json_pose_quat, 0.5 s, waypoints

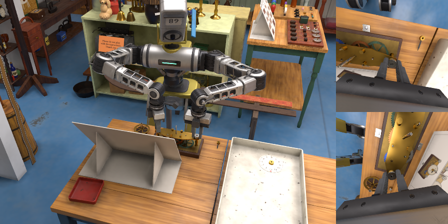R 416 2 91, 0 0 -100, 91 40 0, 22. L 433 191 91, 0 0 -100, 15 99 0, 22. Base. Camera 1557 278 1049, -79 -16 -59, -19 98 0
{"right": {"position": [0.416, 0.002, 0.091], "rotation": [0.001, -0.545, -0.838, -0.001], "gripper": 0.022}, "left": {"position": [0.433, 0.191, 0.091], "rotation": [0.000, -0.075, -0.997, 0.000], "gripper": 0.022}, "base": [0.000, 0.000, 0.000]}

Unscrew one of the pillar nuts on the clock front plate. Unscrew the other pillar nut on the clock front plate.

{"right": {"position": [0.415, 0.002, 0.091], "rotation": [0.001, -0.005, -1.000, -0.001], "gripper": 0.000}, "left": {"position": [0.435, 0.191, 0.091], "rotation": [0.001, 0.471, -0.882, 0.000], "gripper": 0.000}}
